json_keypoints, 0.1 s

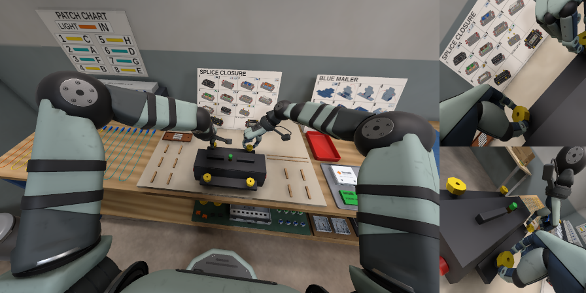R 565 -79 102, 0 0 -100, -15 99 0, 13, tips 13 22 104, 13 58 105, 6 38 53, -8 35 48. L 565 83 103, 0 0 -100, -100 0 0, 13, tips 13 -21 104, 12 -56 105, 6 -38 53, -9 -36 47. Base. Head 6 49. Camera 134 8 586, 65 7 -76, 10 -99 0
{"right": {"points": [564.6, -78.6, 222.3, 567.0, -95.4, 102.4, 562.2, -63.0, 102.3], "thumb": [12.7, 22.5, 103.9], "index": [13.3, 57.7, 105.0], "middle": [5.6, 37.9, 52.9], "ring": [-8.1, 34.6, 48.0]}, "left": {"points": [564.9, 83.3, 223.1, 548.5, 83.4, 103.1, 581.8, 83.5, 103.1], "thumb": [12.9, -20.7, 104.3], "index": [12.4, -55.7, 105.4], "middle": [5.6, -37.6, 52.6], "ring": [-8.7, -35.7, 47.2]}, "base": [0.0, 0.0, 0.000], "head": [0.103, 0.851]}

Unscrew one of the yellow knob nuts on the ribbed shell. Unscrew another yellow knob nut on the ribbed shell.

{"right": {"points": [564.7, -78.5, 223.4, 569.8, -87.3, 103.5, 558.6, -70.8, 103.4], "thumb": [12.9, 34.2, 100.3], "index": [14.8, 44.8, 101.6], "middle": [5.6, 37.5, 53.6], "ring": [-8.1, 35.1, 47.4]}, "left": {"points": [564.6, 82.5, 223.3, 555.2, 78.9, 103.3, 574.1, 85.5, 103.3], "thumb": [14.8, -35.6, 100.3], "index": [14.7, -40.5, 100.7], "middle": [5.7, -38.0, 52.2], "ring": [-8.7, -36.1, 46.7]}, "base": [0.1, -0.1, 0.000]}
